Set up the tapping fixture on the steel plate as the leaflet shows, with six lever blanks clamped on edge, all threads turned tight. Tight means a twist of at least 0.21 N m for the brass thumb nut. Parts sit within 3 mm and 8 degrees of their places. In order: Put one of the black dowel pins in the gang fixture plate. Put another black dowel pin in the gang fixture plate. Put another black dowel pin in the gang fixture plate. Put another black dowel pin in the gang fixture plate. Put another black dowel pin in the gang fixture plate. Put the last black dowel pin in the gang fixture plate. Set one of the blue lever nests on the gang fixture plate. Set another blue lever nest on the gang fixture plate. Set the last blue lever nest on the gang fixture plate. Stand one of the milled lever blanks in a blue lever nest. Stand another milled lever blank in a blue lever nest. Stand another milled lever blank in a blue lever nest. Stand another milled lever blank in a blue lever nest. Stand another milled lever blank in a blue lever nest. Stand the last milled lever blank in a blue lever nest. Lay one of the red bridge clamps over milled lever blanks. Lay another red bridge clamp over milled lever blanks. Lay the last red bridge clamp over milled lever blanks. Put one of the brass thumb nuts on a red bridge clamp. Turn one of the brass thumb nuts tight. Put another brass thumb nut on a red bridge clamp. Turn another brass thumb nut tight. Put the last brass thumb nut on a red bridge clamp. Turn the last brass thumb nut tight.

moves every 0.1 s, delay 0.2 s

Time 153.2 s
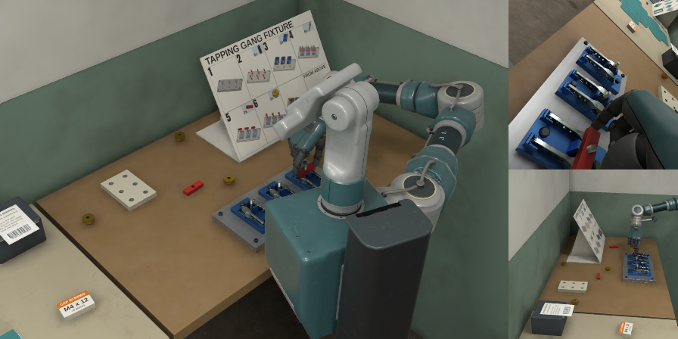C539 R535777593496600499427496432037t515511624i515581626m506545563r490543556l478542551e615711564

R505480519500514500500t500495500i500506500m500500506r500498506l501498505e504490497
R510488538500526500500m500500506r500499504l501499503
R514500551499534499500m500500506r501497504l501498505
R515508555499538499500m500499505r500498504
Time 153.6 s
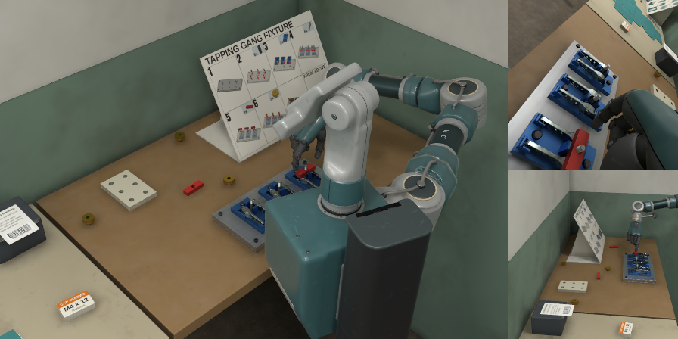C539 R535770596495600500422496438043t515507625i515586626m506544567r490542558l478541554e616708563

R515513557500539499500e498502501
R515513557500540499500r500500502l500500502
R514512557500539499500m500500501r500501501
R514513556499539500500r500501501
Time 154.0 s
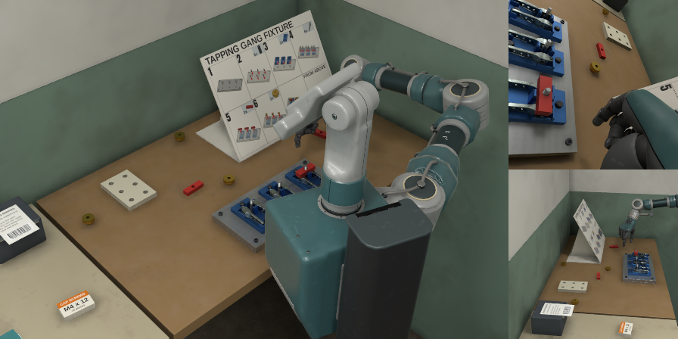C539 R542773618497600500401497484047t515504625i515589626m506543573r490539564l479539558e617709563

R514514552500536500500r500501501
R512513546500532500500e479502510
R508513532500523499500r500500501e481503508
R504513518501514499500e487506506
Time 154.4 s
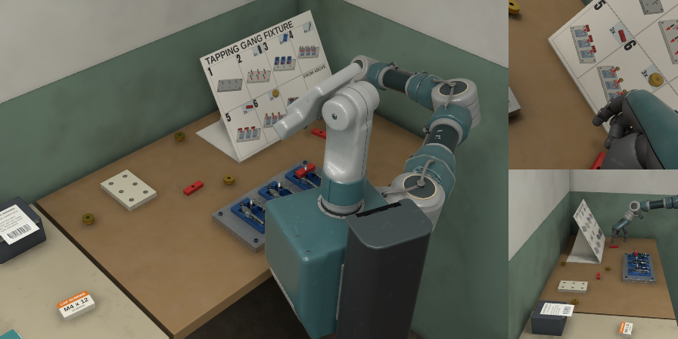C539 R548778641498600500407498537047t515504624i515589626m506543574r490540565l478539560e612711565

R501510506
R500503501501502500500
hold
hold
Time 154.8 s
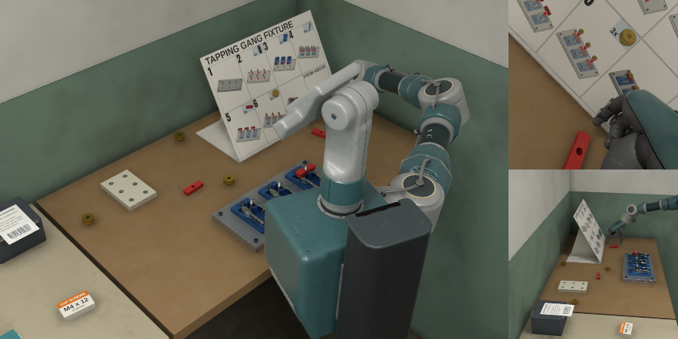C539 R550783651499600500418499557047t515504624i515589626m506543574r490540566l478539560e606712568

hold
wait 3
R498499498
hold
hold
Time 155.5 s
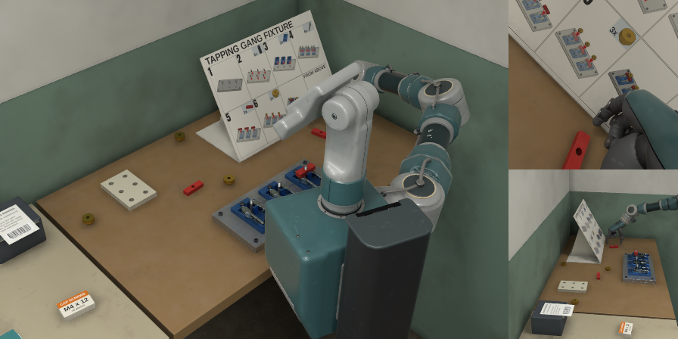C539 R550784651499600500418499557047t515504624i515589626m506543574r490540566l478539560e606712568

hold
R500505498
R500511498t500502500i500499500
R500515498t500508500i500493500
R499513499t500511500i500490500
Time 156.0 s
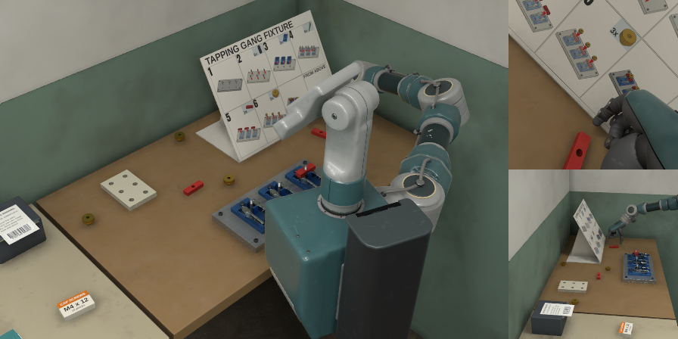C539 R550784651499600500418499557047t515504624i515589626m506543574r490540566l478539560e606712568

R499507498t500511500i500490500
Rt500501500i500499500
Rt501506499i501495499m500500498r500500498l501500499
R500500499t502512498i501487498m500500497r500500497l501500497
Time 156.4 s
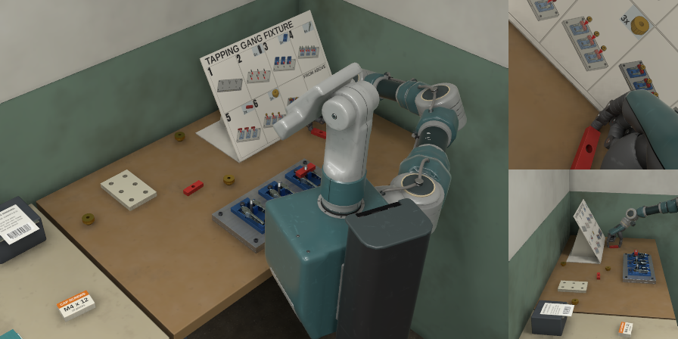C539 R550789651499600500418499557035t515512625i515581626m506543574r490540566l478539560e605715568

Rt501516498i501484498m500500497
Rt501516498m500500497r500500497l501500497
Rt501519498i502483498m500500497r500500497l501500497
Rt501520497m500500497
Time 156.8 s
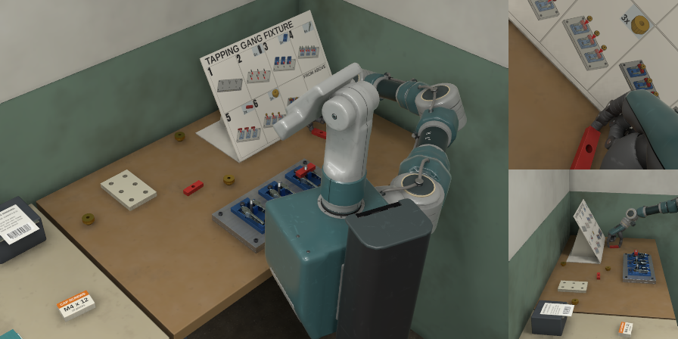C539 R550789651499600500418499557033t515513624i515579625m506543571r490540563l479539557e605715568

R499497498m500500497r500500497l500500498
R499488498501499500500t501519497i501482497m500500497l500500498
R498477495501498500500m500500497r500501497l500500498
R492470482500491500500e508484496
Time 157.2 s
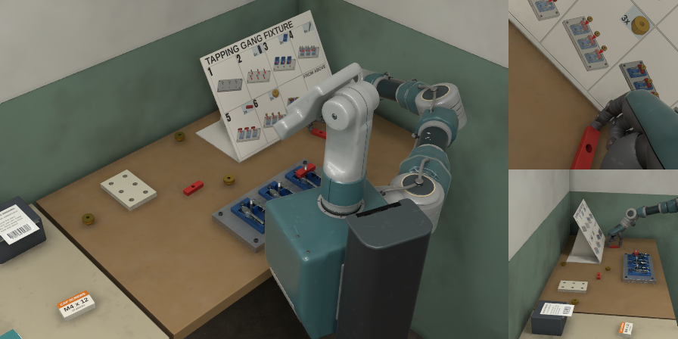C539 R550789651499600500418499557032t515514624i516579626m506543567r490540560l479539554e605715568

R486472467500484500500m500501497l500501499
R480479455500477500500
R477486448500474500500r499501499l500501499
R476490446500472500500e510497495
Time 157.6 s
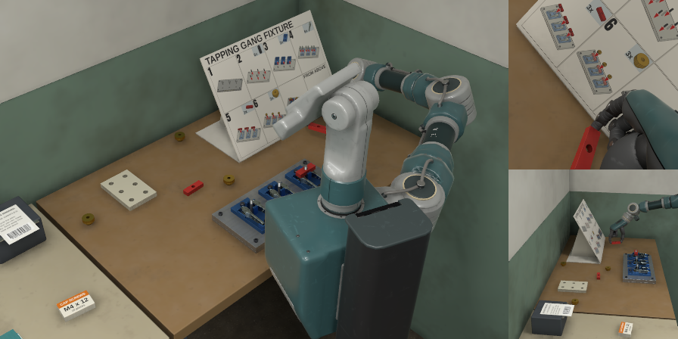C539 R546779643499600501410499544033t515514624i515579625m506544564r490540558l479540552e610709566

R476490445500472500500e506496497
R475490445500471500500m500501500r500501499l500501499
R475491445499471499500
R476490445499472500500
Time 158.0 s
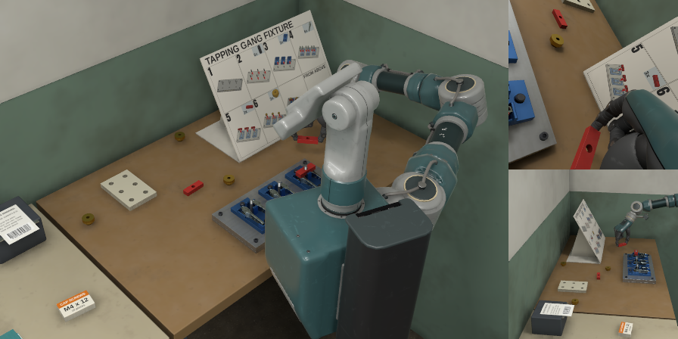C539 R537775621499600501400499506033t515514624i515579625m506544563r490541557l478541552e615707563

R476491445499472500500e494497503
R476491445500472500500e491495504
R475490446500472500500e487496506
R477492449499474500500e485498507
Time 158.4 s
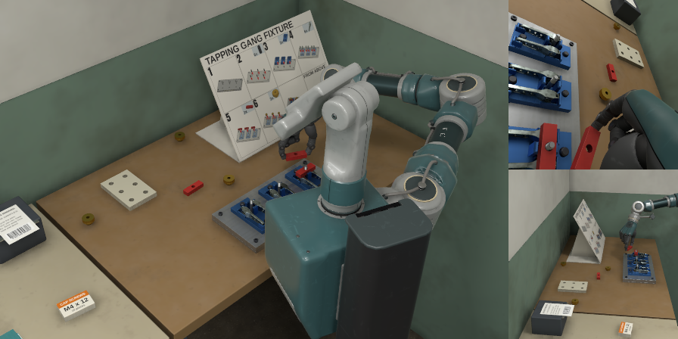C539 R527771599499600500406499467033t515514624i515579625m506545563r490542556l478541551e615706563

R480494456499477500500e484498507
R486500468500484499500
R492505480500490500500
R496505491
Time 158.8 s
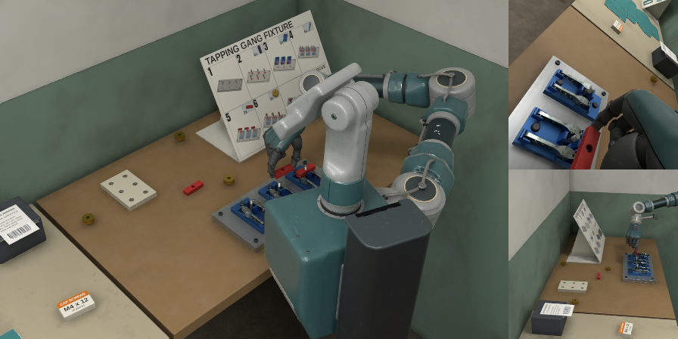C539 R519768580499600499423499436033t515514624i515579625m506545563r490542556l478541551e609704566

hold
hold
hold
R500500499500499501500
R500502500500498503500
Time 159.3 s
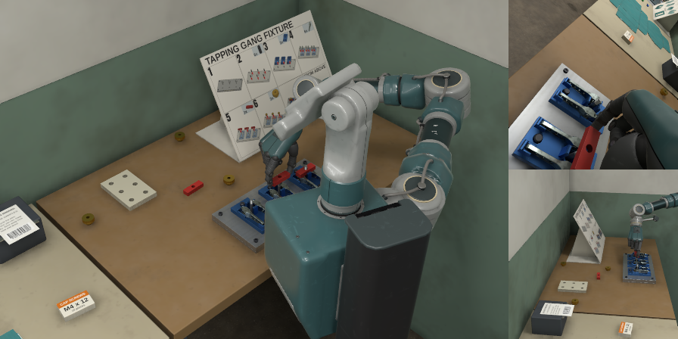C539 R517770577499600499426499432033t515514624i515579625m506545563r490542556l478541551e607705567

R500505500
R500508499
R500510498
R500511498500500500500
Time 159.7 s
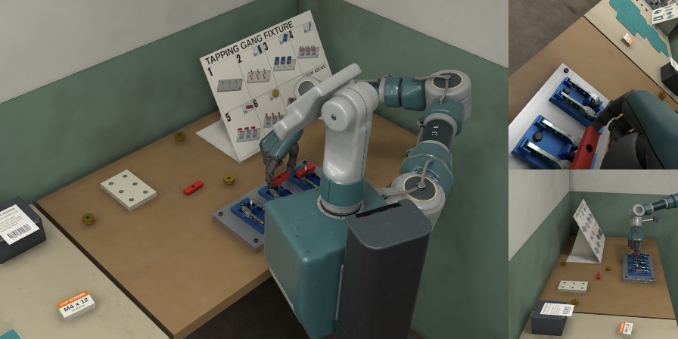C539 R517771577496600499428496431033t515514624i515579625m506545563r490542556l478541551e608706567

R500510499
R499509499
R499505499
hold
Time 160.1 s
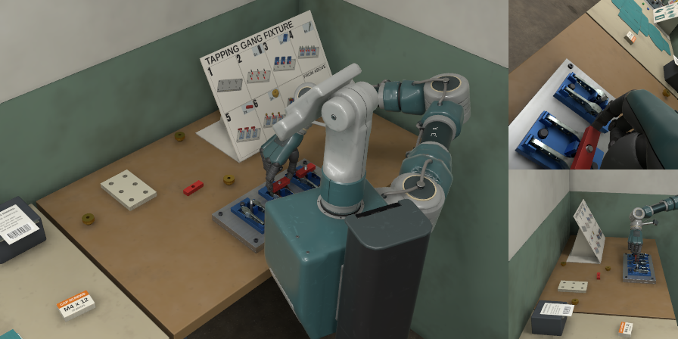C539 R518775577496600498428496431033t515514624i515579625m506545563r490542556l478541551e608709567

hold
Rt500514498i501486498r500501500
R500500499500501500500t500505500i500495500
Rt500499500i500501500r500499500
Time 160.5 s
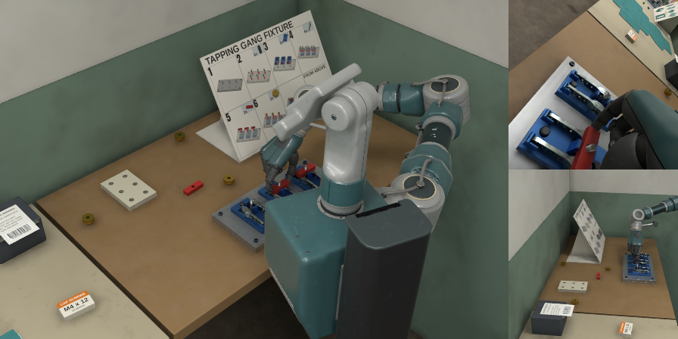C539 R517777577496600499428496431033t515514624i515579625m506545563r490542556l478541551e607709567

R500499499500500500500t500499500i500501500r500499500
Rt500498500i500501500
R499496499t500498500i500502500
R499487499t500494500i500505500m500499502r500500501l500499501e501493499
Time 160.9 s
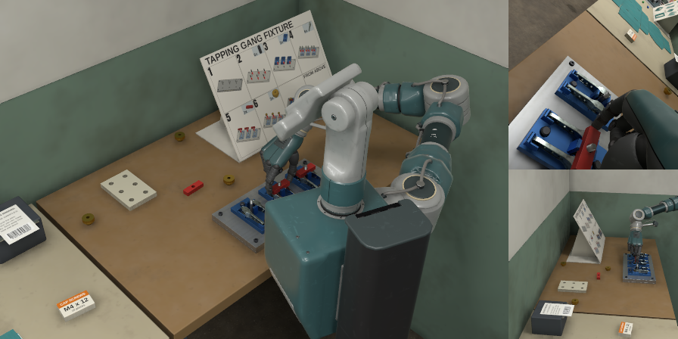C539 R518777577496600498427496431036t515512624i515582626m506545563r490542556l478541551e608709567

R497477501500501500500t500497500i500503500m500499504r500499502l501498502e499487499
R490475510500508500500t500494500i500506500m500500506r500499506l501498505
R483479521500514500500m500500506r500499505
R482487523500515500500m500500506
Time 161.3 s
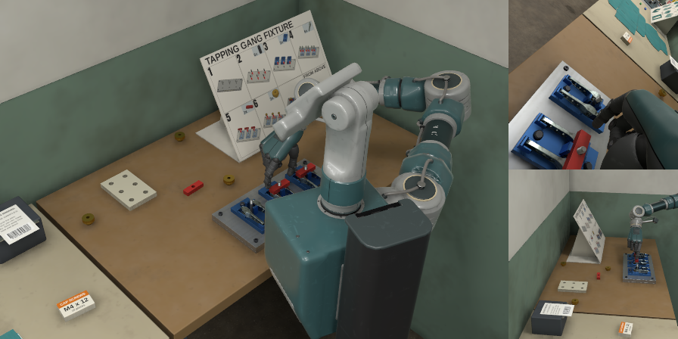C539 R517771578496600498426496432042t515508624i515585626m506544566r490541558l478540552e608707567

R485493518500512500500m500499505r500500502l500500502
R492498509r500500502
Rr500500502l500500502
Rr500500502
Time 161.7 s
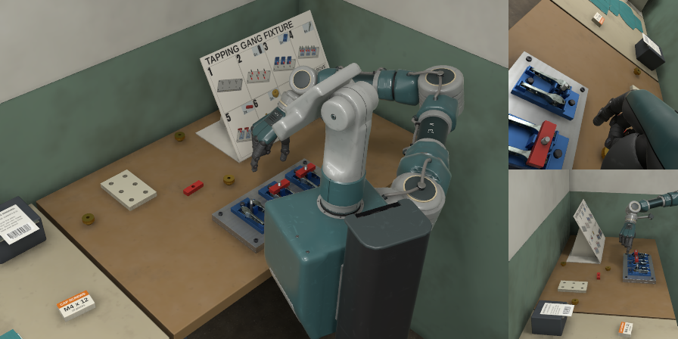C539 R510766587496600499415496448047t515504624i515589626m506544573r490540563l479539557e604704568

Rr500500502l500500502
Rr500500502
hold
R500500499
R500500499500501500500
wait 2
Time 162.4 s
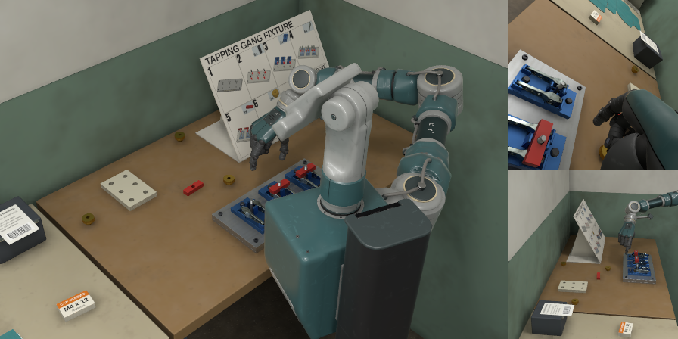C539 R510766587496600499415496448047t515504624i515589626m506544574r490540566l478539559e603704568

B500500502
B503498510
B509496525
B516492543
